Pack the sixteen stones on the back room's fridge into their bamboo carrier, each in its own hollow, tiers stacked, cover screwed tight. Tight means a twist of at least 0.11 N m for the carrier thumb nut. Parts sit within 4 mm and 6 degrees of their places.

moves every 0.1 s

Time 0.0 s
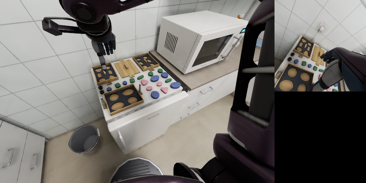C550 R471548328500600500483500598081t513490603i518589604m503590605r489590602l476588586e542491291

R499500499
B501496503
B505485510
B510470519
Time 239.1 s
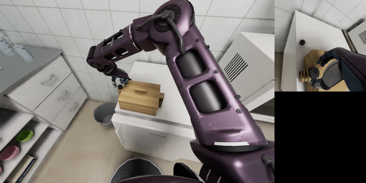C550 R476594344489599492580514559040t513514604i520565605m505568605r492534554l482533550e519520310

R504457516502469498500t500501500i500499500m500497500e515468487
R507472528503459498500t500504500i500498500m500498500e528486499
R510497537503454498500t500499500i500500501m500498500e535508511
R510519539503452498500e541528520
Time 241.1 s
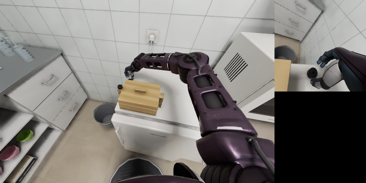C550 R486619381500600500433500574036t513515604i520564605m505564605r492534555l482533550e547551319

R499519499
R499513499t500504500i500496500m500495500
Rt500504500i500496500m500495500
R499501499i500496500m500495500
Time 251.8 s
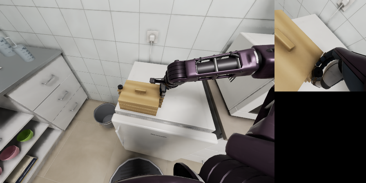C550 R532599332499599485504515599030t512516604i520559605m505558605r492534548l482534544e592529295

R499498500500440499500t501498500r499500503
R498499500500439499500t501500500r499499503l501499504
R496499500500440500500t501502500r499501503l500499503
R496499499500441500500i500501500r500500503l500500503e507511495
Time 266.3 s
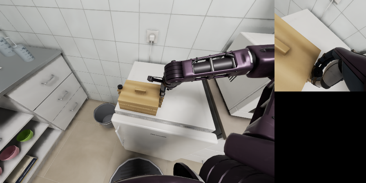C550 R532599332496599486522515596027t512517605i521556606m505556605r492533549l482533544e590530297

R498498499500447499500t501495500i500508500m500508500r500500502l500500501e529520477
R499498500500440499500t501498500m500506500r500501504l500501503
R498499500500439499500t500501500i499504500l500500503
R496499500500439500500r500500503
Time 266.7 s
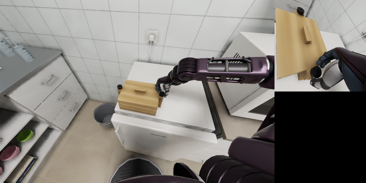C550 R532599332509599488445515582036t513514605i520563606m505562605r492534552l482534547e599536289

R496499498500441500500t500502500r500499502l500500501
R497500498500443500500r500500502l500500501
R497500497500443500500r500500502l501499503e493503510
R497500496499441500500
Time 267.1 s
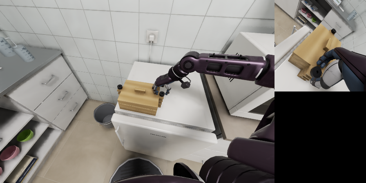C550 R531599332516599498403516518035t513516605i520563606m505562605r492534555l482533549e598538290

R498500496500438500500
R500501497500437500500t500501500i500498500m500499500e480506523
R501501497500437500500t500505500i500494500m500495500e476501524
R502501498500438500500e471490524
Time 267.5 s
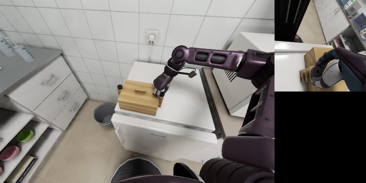C550 R531599331512599510423515438029t513518605i520560606m505560605r492534555l482532550e591540298

R502501499500453500500t500505500i500494500m500495500e475485518
R501500499500477499500t500499500i500494500m500495500
R500500499500493499500i500499500m500495500
Rm500495500
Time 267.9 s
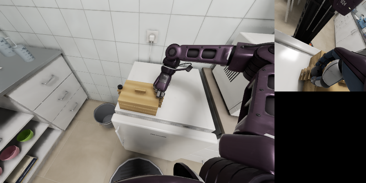C550 R532599331508599513447515417025t513518605i520557606m505555605r492534555l482532550e585536303

Rt500506499i500496499m500499499
Rt500512498i499492498m500497498r500500498l500501499
Rt501517496i499490497m500494497l500500498
R500500499t501512497i499492498m500495498r500500497
R500500499500506500500t501512497i499491498m500494498l501500498
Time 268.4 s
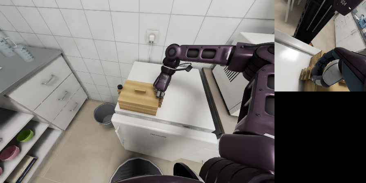C550 R532600331508599513446515417021t513521604i520555606m505555605r492534553l482532548e585536303

R498500500500526500500t502518495i498489497m500491497r500500498l501500498
R497499500501547500500t502520494i498488496m500490496r500500498e520497482
R497499500501559500500t503522493i498487496r500500498l500500498e525500477
R497499501500561500500t503525491i498486495m499490496r500500498l500500498
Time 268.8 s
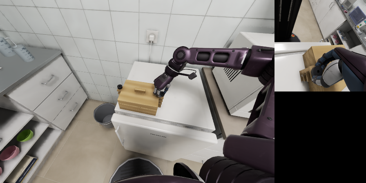C550 R531599331515599506407516466021t512521604i520554605m505553604r492533551l483533546e591536297

R497498502500562500500t504528489i498485495m499489495r499500498e524506476
R497498502500561500500i497486495r499500498l500501498
R498498502501560501500r500501498
R499498503501558501500m500490496e509504489
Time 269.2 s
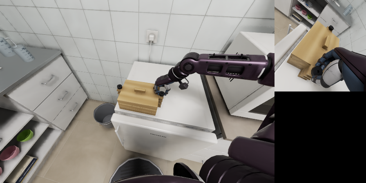C550 R531599332515599494408516537020t513521604i520554605m505553604r492534548l482533544e598536289

R500498503500558500500
R500498503500558500500
R501499502501560500500r499501499l500501499
R502499501501561500500t503524492i498488496m500491497l500501500
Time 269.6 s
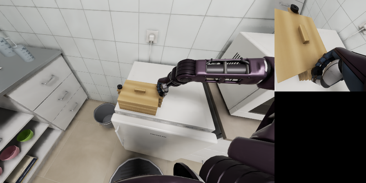C550 R532599332503599485473515595020t513521604i520554605m505553604r492535547l482534543e598537290

R502499500500562499500t501510498i499495499m500496499r500501500e477489523
R501499499500560499500t500499500i500501500m500501500r501499501l500499501e467474526
R500499500501524499500t500497500i500503500m500503500l500499500e482475510
R499499500500478498500t501496500i500504500m500504500
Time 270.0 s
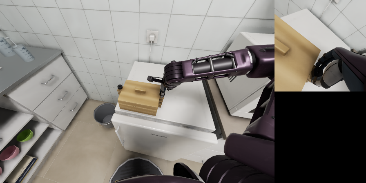C550 R532599332495599486525515596026t512518605i520556606m505556605r492534548l482534544e590530297

R499498500500449499500t501495500i500507500m500507500r500500502l501499502e526518478
R499498500500441499500t501497500m500507500r499501504l500499503e529527477
R498498500500439499500t500499500m500504500r499500504
R496499500500440499500t500501500l500501503
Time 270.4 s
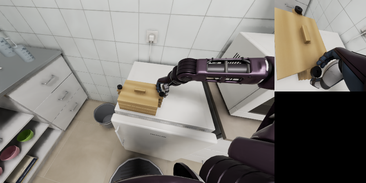C550 R532599332509599487448515584035t513515605i520562606m505562605r492534552l482533546e598537289

R495499499500441500500r500500502l500500503
R496499498500442500500r500500502
R498500497500442500500
R498500496500440500500r500500502l500500501
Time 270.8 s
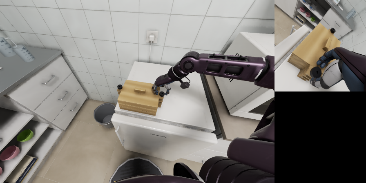C550 R531599332516599497403516521034t513515605i520563606m505562605r492534554l482533549e599539290

R499501496500439500500
R499501497500439500500t500502500i500498500m500499500
R501501497499438500500t500505500i500494500m500495500e476499524
R501501498499438500500t500505500e471486524
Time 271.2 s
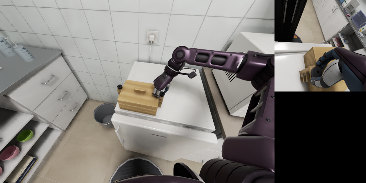C550 R531599331512599509421515441029t513518605i520559606m505560605r492534555l482533550e592541298

R501501499500453500500t500505500i500494500m500495500e475483518
R501500499500477500500t499499500i500494500m500495500
R501500499500493499500i500498500m501495500e496495502
R501500499m501495500
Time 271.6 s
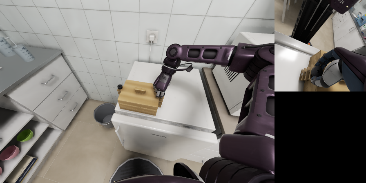C550 R532599331508599512443514419025t513518605i520556606m505555605r492534555l482533550e585536303

Rt500508499i500494499m500497499
Rt501519495i499489497m499493497r500500498l501500499
Rt503529490i498485495m499488494l501500498
R500500500501505500500t503529489i497484494m500487494r500500497
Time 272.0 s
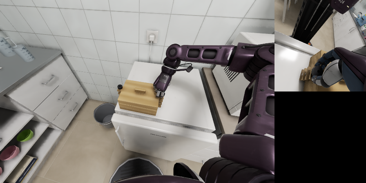C550 R532600331509599512443515419020t512521604i520554606m505554605r492534554l482533548e585536303

R499500500501520500500i497483494m500486494l501500498
R498499500501536500500r500500498l501500498e516498486
R498499500500542500500r500500498
R498499500500542500500r500500498l500500498
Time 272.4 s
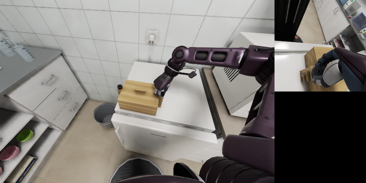C550 R532600331513599507413515454020t511521604i520554606m505554605r492534551l483533546e590536298

R498499501500540500500
R499499501500539500500t505528489r500500498l500500498e516504484
R499499501501538500500e516508484
R499499501501537500500
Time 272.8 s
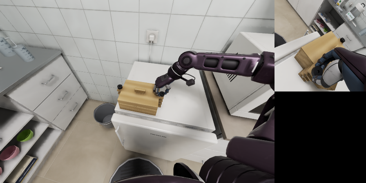C550 R532599331515599500401515499020t511521604i520554606m505554605r492534549l482533544e596537292

R499499501500536500500r500501498l500501499e511504488
R499499501500536500500
R500499501500534500500
R500499501500531500500
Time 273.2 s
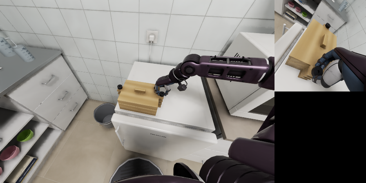C550 R532600332513599493415515550020t511521604i520553606m505554605r492535548l482534543e600538288

R500500500500526500500
R501500500500522500500t506528489m499487494r499501499l500501500
R501500500500513500500
hold
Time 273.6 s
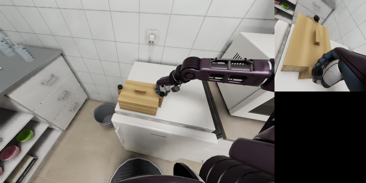C550 R532600332510599490429514569020t510521604i520553606m505554605r491535547l482535543e601538287

Rt508528489
hold
hold
R500500500500509499500
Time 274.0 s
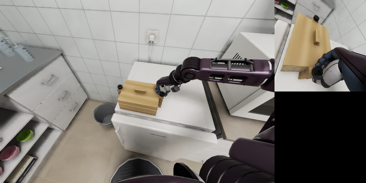C550 R532600332510599490430514570020t511521604i520553606m505554605r491536547l482535543e601538287

R500499501500521499500
R501499501499530499500
R501499501499534500500t508528489i497483493r500501500
R501500500500533500500
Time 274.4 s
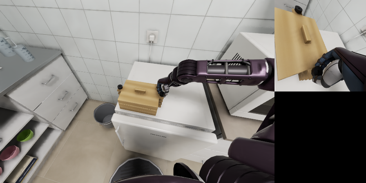C550 R532600332505599486463515592019t511521604i521553606m505554605r491536547l482535543e599538289

R501500500500531500500
R501500499500527499500e490493510
R500500499500524499500
R500500499500517499500
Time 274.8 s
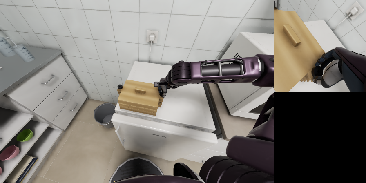C550 R532599332501599486497514599019t509522604i521552605m505554605r491536547l482535543e596536293

Rt511529489i496483493
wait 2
Rt509521494i497488496m500491497
Rt503506499i499497499m500497499
R500500499499501500500t500499500i500501500m500501500
Rt500497500i500504500m500503500
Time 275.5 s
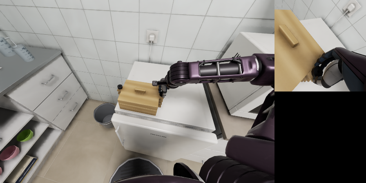C550 R532599332500599486501514599021t508520604i522553606m505555605r491536547l482535543e595535294

Rt501495500i500506500m500505500
Rt503491500i500512500m500511500r500500502l500499503
R499499499t503494500i498510500m500508500r500498505
R499499499t503498500i498506500m500504500r500497504l501498503
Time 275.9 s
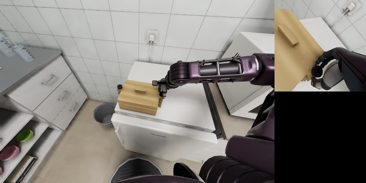C550 R532599332500599485502515599039t511513604i522564606m505564605r491536549l482534545e595535294

Ri498502500r500498504l501498503
Ri499499500r500501503
Rr500501503
Rr500500502l500500501
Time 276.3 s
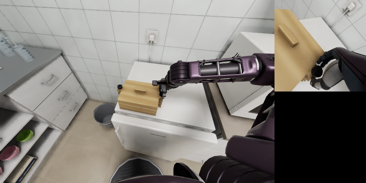C550 R532599332500599485502515599039t512514604i520565606m505564605r492535554l482532548e595535294

R499497499
R499488499
R498477500500499500500l500501501
R493466501500497500500
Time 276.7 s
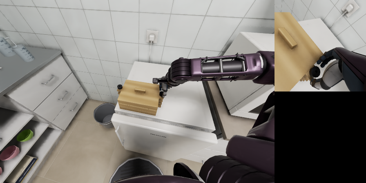C550 R532595332500599485501515599038t512514604i520565606m505564605r492534555l482532549e595534293

R484463502500492500500
R467474506500480500500e484482510
R453488510500468500500e475486519
R447499512500460500500
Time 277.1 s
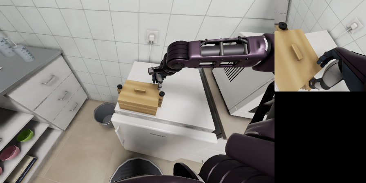C550 R524585333503599486483515597038t512514604i520565606m505564605r492534555l482533550e589527297

R448504511500457500500
R451506509500455500500
R452507509500454501500
R452508509500454501500
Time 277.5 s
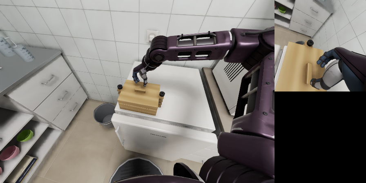C550 R502586338512599490426516565038t512514604i520565606m505564605r492534555l482533550e577529306

R451510510501456501500e460516525
R450511510501458501500e455519524
R452511509500464501500e453521521
R461510506500474500500
